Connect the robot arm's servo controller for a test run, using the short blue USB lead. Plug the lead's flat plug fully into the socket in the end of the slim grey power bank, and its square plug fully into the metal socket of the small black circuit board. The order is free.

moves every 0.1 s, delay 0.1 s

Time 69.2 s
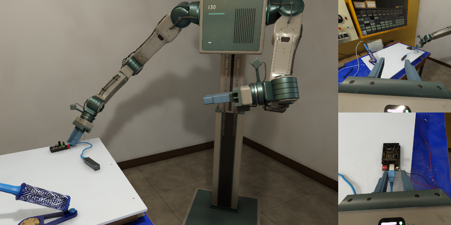C518 R380626544450576458436501577032e448544639 L524547444405518524527514595051e605565512

R513467509
R516459512500500500538
R517453515
R518452516
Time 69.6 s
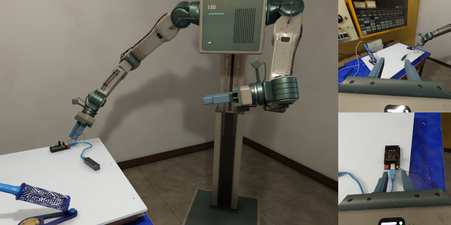C518 R384616547450576458437501577032e440531646 L524547444405518524527514595051e605565512

R516456515
R515464512
R511476507
hold
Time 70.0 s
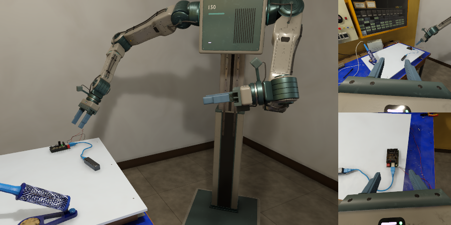C518 R388603551450576458437501577070e428505645 L524547444405518524527514595051e605565512

hold
hold
hold
hold
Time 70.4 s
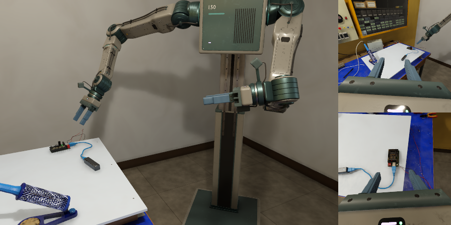C518 R389601551450576458437501577070e427502644 L524547444405518524527514595051e605565512

hold
hold
hold
R501497502
hold
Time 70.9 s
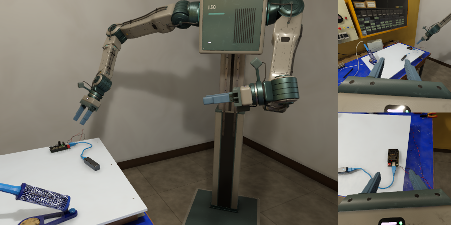C518 R389601551450576458437501577070e427502644 L524547444405518524527514595051e605565512

hold
hold
hold
hold
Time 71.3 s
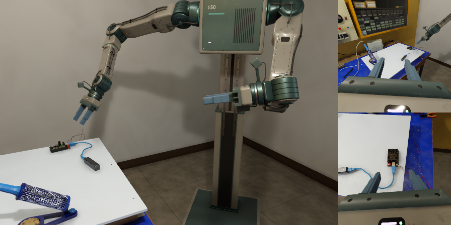C518 R389601552450576458437501577070e426501644 L524547444405518524527514595051e605565512

hold
hold
hold
hold
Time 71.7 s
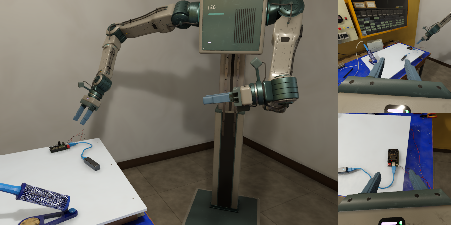C518 R389601552450576458437501577070e426501644 L524547444405518524527514595051e605565512

hold
hold
hold
hold
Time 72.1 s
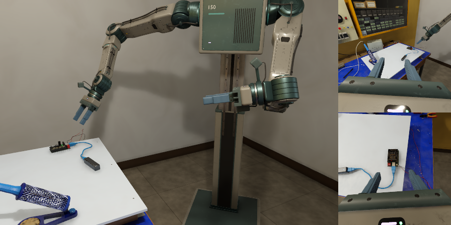C518 R389601552450576458437501577070e426501644 L524547444405518524527514595051e605565512

done
